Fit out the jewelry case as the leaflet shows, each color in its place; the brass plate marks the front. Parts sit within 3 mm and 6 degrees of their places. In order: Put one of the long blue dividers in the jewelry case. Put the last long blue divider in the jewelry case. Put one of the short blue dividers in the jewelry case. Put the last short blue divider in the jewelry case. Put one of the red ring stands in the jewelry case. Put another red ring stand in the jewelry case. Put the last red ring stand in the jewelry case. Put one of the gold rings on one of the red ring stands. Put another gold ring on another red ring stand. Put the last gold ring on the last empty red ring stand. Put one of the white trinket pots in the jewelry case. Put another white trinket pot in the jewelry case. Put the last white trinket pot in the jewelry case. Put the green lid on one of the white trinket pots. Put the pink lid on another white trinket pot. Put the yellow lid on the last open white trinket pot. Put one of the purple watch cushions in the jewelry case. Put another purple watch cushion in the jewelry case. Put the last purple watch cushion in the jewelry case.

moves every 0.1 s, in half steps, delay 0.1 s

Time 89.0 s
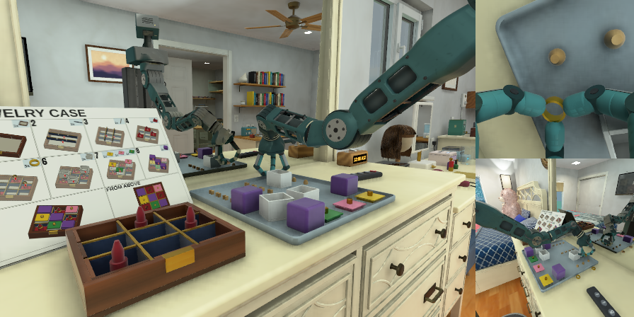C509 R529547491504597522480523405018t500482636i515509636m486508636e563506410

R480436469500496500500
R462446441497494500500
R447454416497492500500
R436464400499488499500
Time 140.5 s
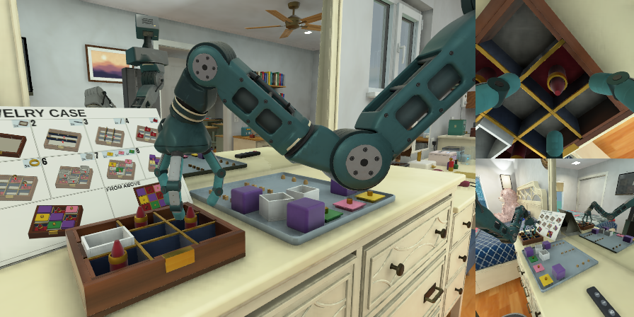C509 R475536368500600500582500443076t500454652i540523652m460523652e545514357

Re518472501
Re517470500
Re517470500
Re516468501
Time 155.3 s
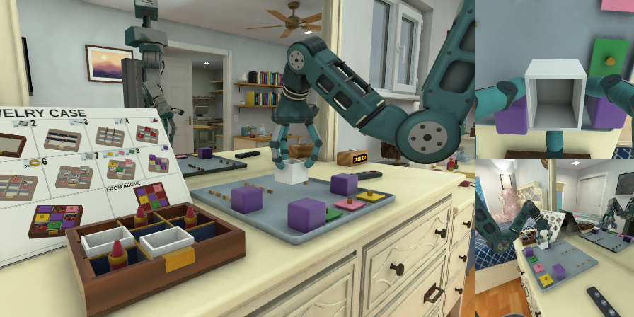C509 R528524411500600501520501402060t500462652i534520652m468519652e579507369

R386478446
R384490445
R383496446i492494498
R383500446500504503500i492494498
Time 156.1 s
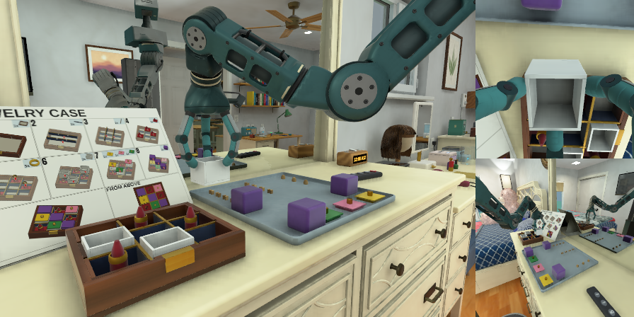C509 R481519388501600500519500402060t500462652i534520652m468519652e544487364

R439522472500506503500i492493497
R464522485i492493497
R484520493i492493498
Ri493493498
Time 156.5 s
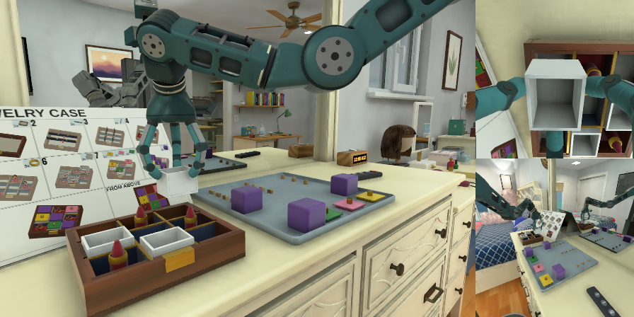C509 R467523382501600500515500401059t500462652i534520652m468519652e534477361

R500504500i493493498
Ri492493498
Ri492493498
R500502500i492493498
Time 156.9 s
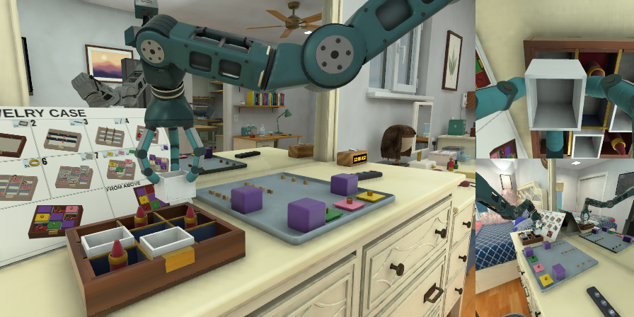C509 R466525382500600500515500401060t500462652i534520652m468519652e534477361

R501510501i492493498
R501518501i492493498
R500526503i492493498
R499528501i492493498
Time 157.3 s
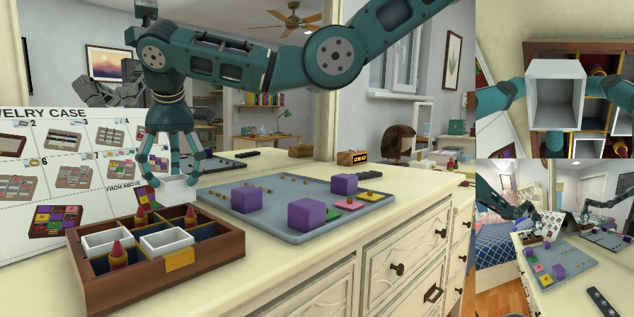C509 R466528382500600500515500401060t500462652i534520652m468519652e534477361

R500528500i492493498
R501524499i492493498
R501522499i492493498
R500524500i492493498
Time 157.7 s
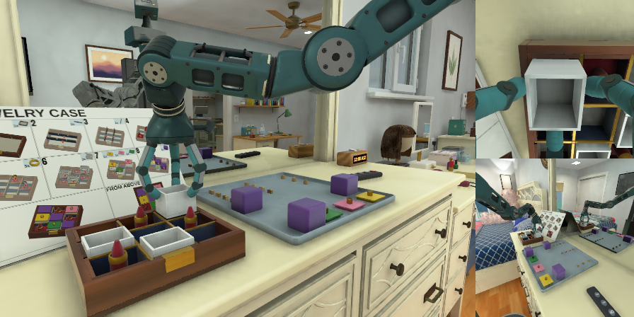C509 R466533382500600500515500401060t500462652i534520652m468519652e535477361

R500526500i492492498
R501528501i492492498
R501524501i492492498
R500518500i492492498m505497499
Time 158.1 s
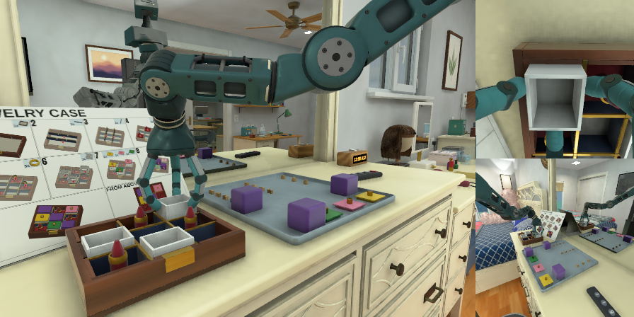C509 R466540382500600500515500401060t500462652i534520652m468519652e535477361

R500510500i492492498
R500506500i493492498
R500504500i493492498
Ri493492498
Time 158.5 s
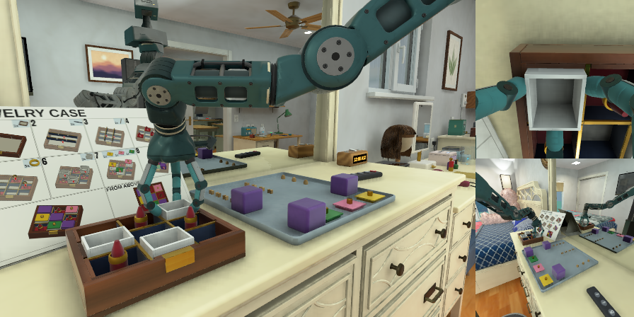C509 R466541382500600500515500401060t500462652i534520652m468519652e535477361

Ri493492498
Ri493492498
Rt500505499i494494498m504498499
R500500500t500502500i498498500m501499500
R500498500t500499500i501500500m499500500
R500496500t500499500i501501500m499501500
R500492500t500498500i501501500m498501500
R500484500t500498500i502501500m498501500
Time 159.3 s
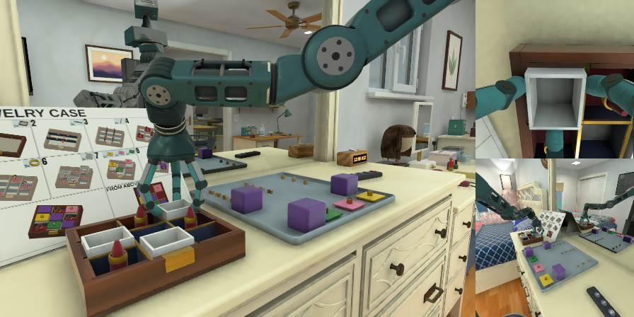C509 R466541382500600500515500401063t500461653i536521653m467519652e535477361

R501476501t500496500i503502500m496502500
R509472503i502501500
R520472505500496500500t500504500i497498500m503498500
R544476509500488500500t500511500i491495500m509495500
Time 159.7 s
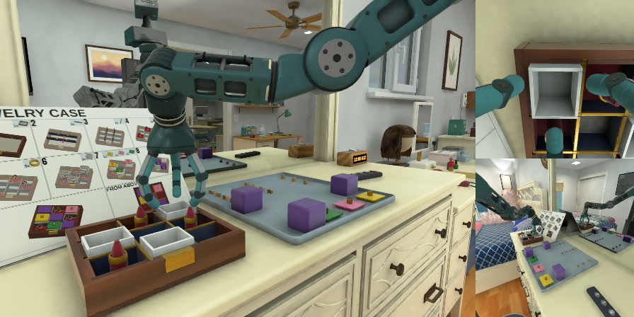C509 R467536382500600500515500401069t500457653i538522653m463521652e537480361

R571480515501480499500t500513500i490494500m510494500
R598486519501476499500t500513500i489494500m510494500
R614490523500472500500t500513500i489494500m510494500
R622494523499470499500t500506500i489494500m510494500
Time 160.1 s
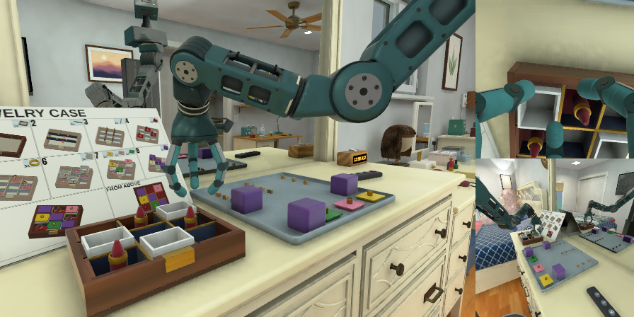C509 R483532385499600501529501404041t500473653i526515653m475515652e554496362

R622496526500470497500t500505500i495497500m504497500
R622500526500472497500t500501500
R621502524500474497500t500506498i496498498m504498498
R621504524499476499500t500501500i498499500m502499500
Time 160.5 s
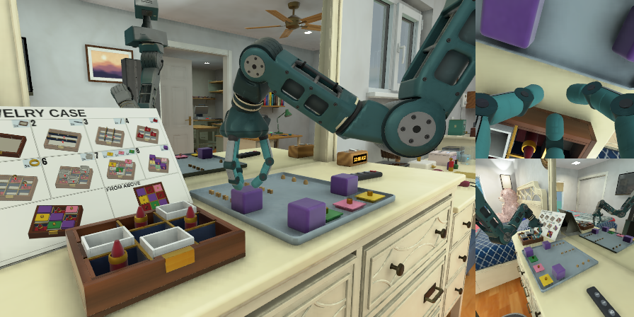C509 R508531390500600500548501412027t500479653i519511653m481511652e576507363

R621506524499480499500t500503499i496498499m503498499
R619510523500484500500t500505498i493496497m506496497
R614516523501486499500t500499500i500500501m500500501
R598524519500490497500i502501501
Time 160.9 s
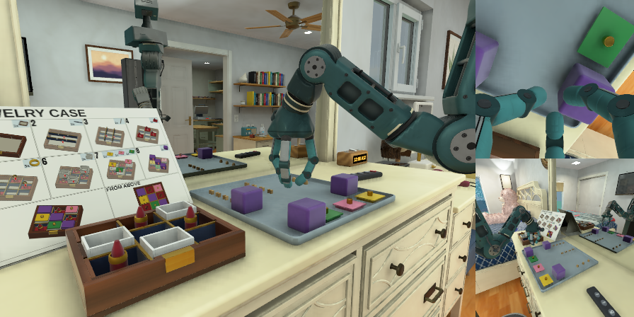C509 R530532395499600500559500419018t500483651i515509651m485509651e593510361

R577530515500492497500m497502502
R548536507
R526540505
R509536503500500500500
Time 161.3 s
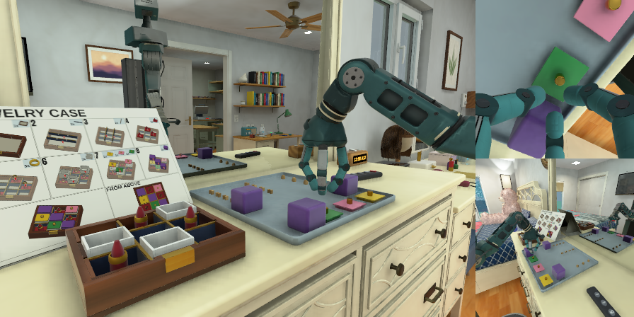C509 R547538398500600500564500423022t500480652i517510652m483510653e608511354

R501526501
R500512500
hold
R500500500
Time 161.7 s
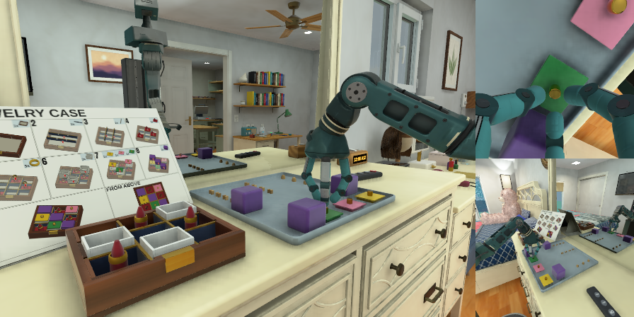C509 R548544398500600500564500423022t500480652i517510652m483510653e611510352

hold
R500502500
R500510500
R500520500
R500522500
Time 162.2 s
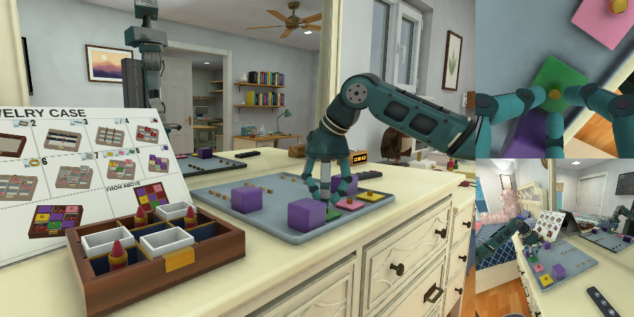C509 R548545398500600500564500423022t500480652i517510652m483510653e612510351

R500518500t500502500i498499500m503498500
R500514500t500504500i496498500m505497500
R500510500t500504500
Rt500504500i496498500m505497500
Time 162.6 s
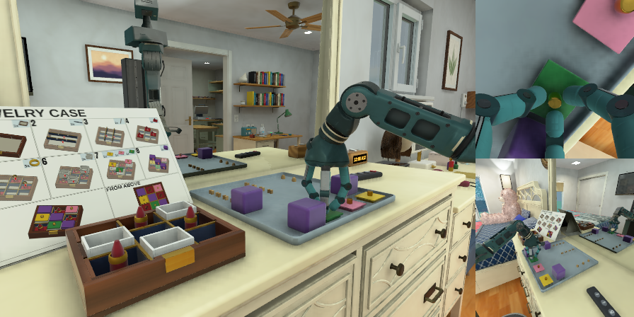C509 R548549398500600500564500423018t500482652i515509652m485508653e613510351

Rt500504500i496498500m505497500
Rt500504500i496498500m505497500
Rt500501499i498499498m503498498
Rt500504498i493496496m507496496
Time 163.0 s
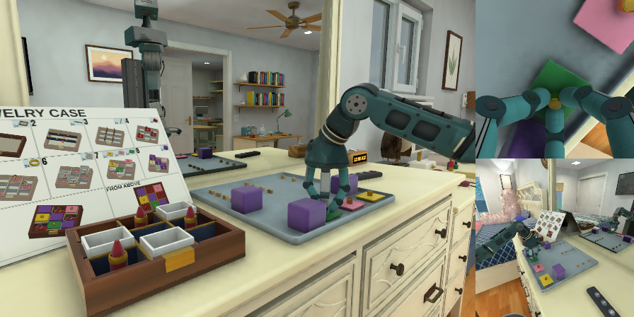C509 R548549398500600500564500423010t500486653i512507653m489506654e613510351

Rt500506497i491495495m509495494
R499498501t500506497
R500490500
R500476500
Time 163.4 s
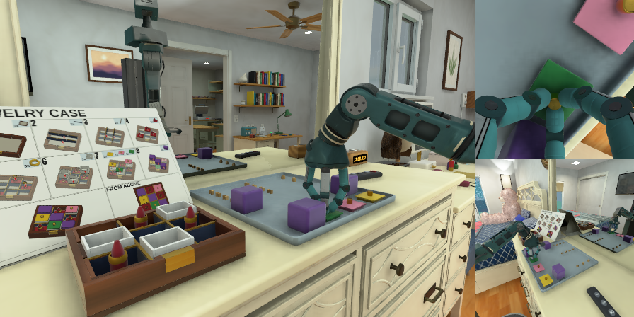C509 R548549398500600500564500423009t500486652i512507652m490506652e613510351

R500456500i492495496
R497438500
R494432497
R486434492500498497500
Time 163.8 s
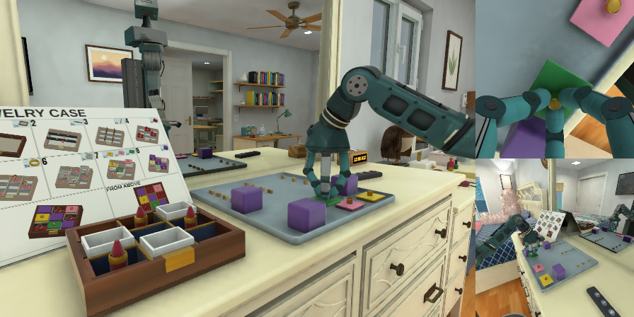C509 R548539398500600500564500423009t500486652i512507652m490506652e610511352

R464442477500492497500
R441450460499488499500
R417462445499488501500
R400474434499488501500
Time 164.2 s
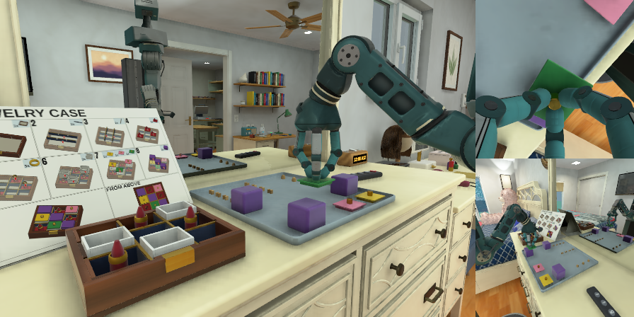C509 R539527392501600500568500427009t500486652i512507652m490506652e600511358

R394484429499490499500
R392488427499494499500
R392494427
R392496427
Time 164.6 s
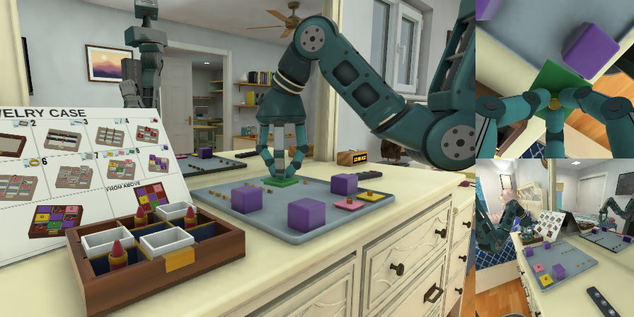C509 R517524377501600500572499431009t500486652i512507652m490506652e582508360

R394500429499502501500
R392500430499506501500
R391504429499508501500
R394506429500508503500
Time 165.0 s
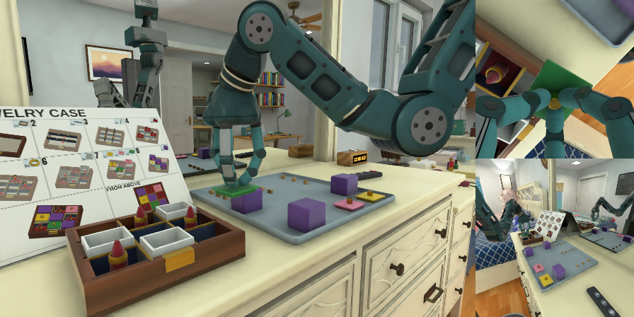C509 R494524362502600500571499429009t500486652i512507652m490506652e564502355

R405508437500510503500
R418510447500510503500
R438516460499508501500i493494496m507496496
R457520473499506501500
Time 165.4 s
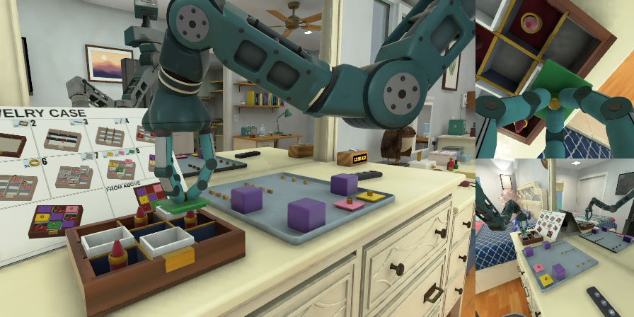C509 R474527349502600500565499424009t500486652i512507652m490506652e547489347

R477522486i493494496
R493518496i493494496
R501512501i493494496
Ri493494496
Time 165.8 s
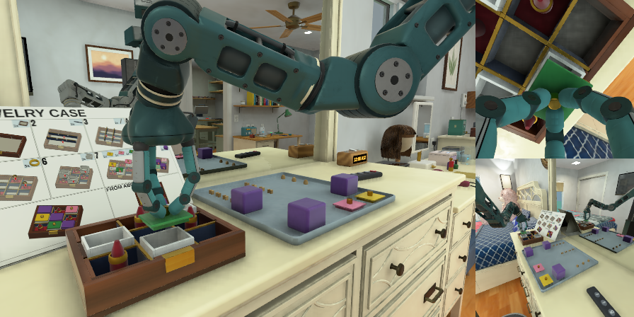C509 R471530347501600500564499423009t500486652i512507652m490506652e545488346

Ri493494495
R500500500i493494495
R500502500i493494496
R499510499i493494496
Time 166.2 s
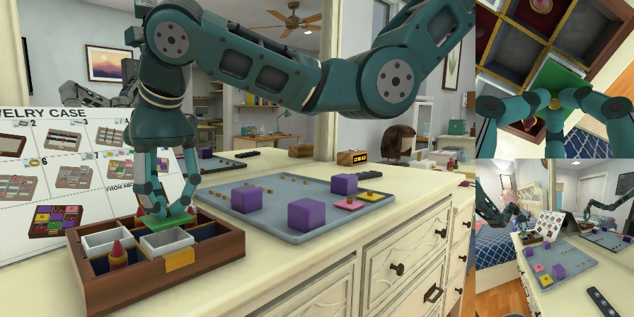C509 R471531347501600500564499423009t500486652i512507652m490506652e545488346

R499518499501500499500i493494496
R500522500i493494496
R500520500503500500500i493494496
R500518500i493494496
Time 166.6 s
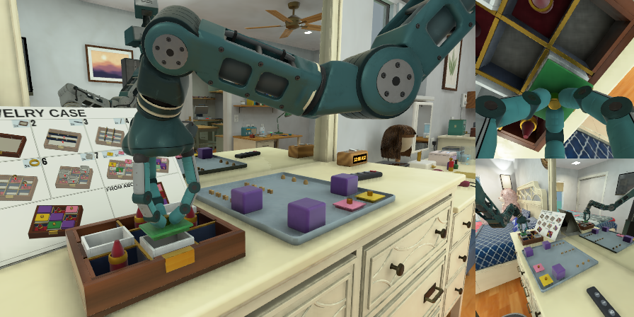C509 R471535347502600501564499423009t500486652i512507652m490506652e545488346

R500512500i493494496
R500510500i493494496
R500508500i493494496
R500504500i493494496
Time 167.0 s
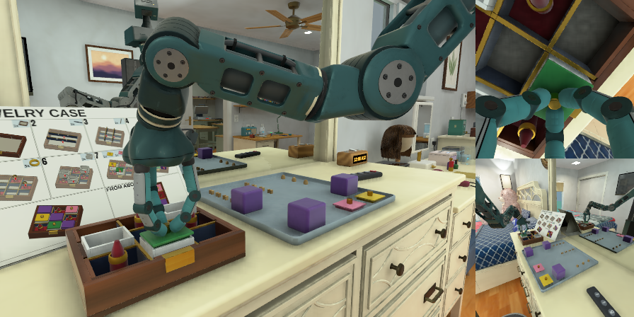C509 R471537347502600501564500423009t500486652i512507652m490506652e546488346

R500502500i493494496
Ri493494496
Ri493494496m506496496
Ri493494496m506496496
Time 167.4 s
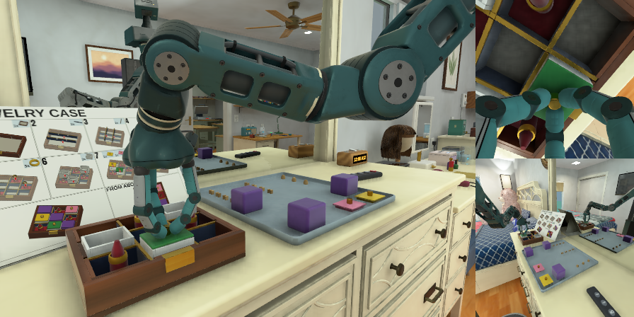C509 R471538347501600501564500423009t500486652i512507652m490506652e546488346

Ri493493496m506496496
Rt500504498i495495497m505497498
Rt500502499i498498499m502499499
R500496500t500499500i501500500m499500500
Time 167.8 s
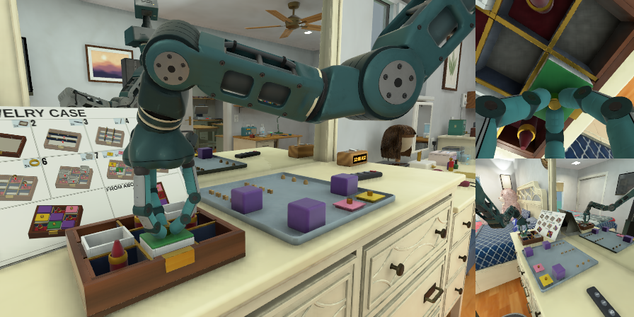C509 R471538347501600501564500423009t500486652i512507652m490506652e546488346

R500494500t500499500i501501500
R500492500t500498500i502501500m498501500
R501484501t500498500i502501500m498501500
R504476504t500497500i503502500m497502500
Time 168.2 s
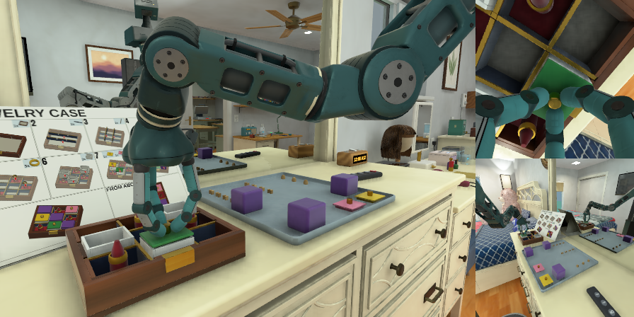C509 R471536347502600501564500423013t500484652i514508652m488507652e546488345

R520474514m495503500
R542474529499498499500t500498500
R570478548
R592482563500498500500
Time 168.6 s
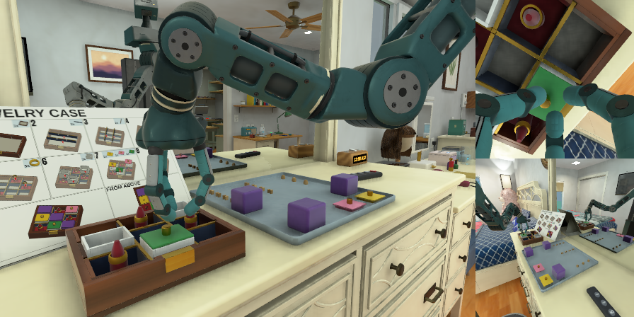C509 R477531351501600501565500424021t500481652i516509652m484509652e549491347

R605488573500498500500
R609492577
R612496577500502497500
R612498577501506499500
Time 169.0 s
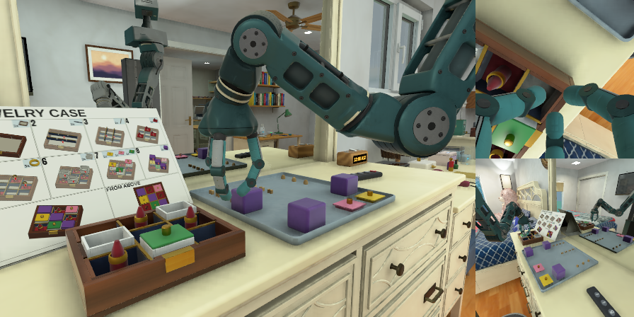C509 R498528366500600500566500424022t500481652i516509652m483510652e565502354

R611500575500508500500
R612500577499512499500
R612502577500514497500
R612504577501518499500
